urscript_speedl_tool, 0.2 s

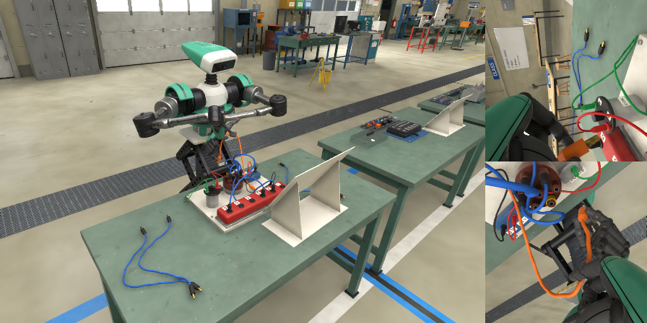R -28 559 1327, 54 14 83, -46 88 15, 71, tips 15 -12 123, 16 105 124, 6 44 75, -10 40 66, -21 39 59. L -92 708 1317, 50 60 -63, 78 2 63, 3, tips 16 -34 124, 16 -60 125, 6 -45 62, -10 -43 56, -22 -42 51. Base. Camera 917, 2 48 88, 100 -4 0

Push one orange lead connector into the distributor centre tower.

speedl(in_tool([0.014, 0.010, -0.002, 0.00, 0.00, 0.00]), a=5) # right
rq_move(65) # right
set_thumb([0.000, 0.000, 0.000]) # right
set_index([0.000, 0.000, 0.000]) # right
set_middle([0.000, 0.000, 0.000]) # right
set_ring([0.000, 0.000, 0.000]) # right
set_little([0.000, 0.000, 0.000]) # right
speedl(in_tool([0.009, -0.002, 0.017, 0.00, 0.00, 0.00]), a=5) # left
rq_move(255) # left
set_thumb([0.000, 0.000, 0.000]) # left
set_index([0.000, 0.000, 0.000]) # left
set_middle([0.000, 0.000, 0.000]) # left
set_ring([0.000, 0.000, 0.000]) # left
set_little([0.000, 0.000, 0.000]) # left
set_base([0.000, 0.000, 0.00])
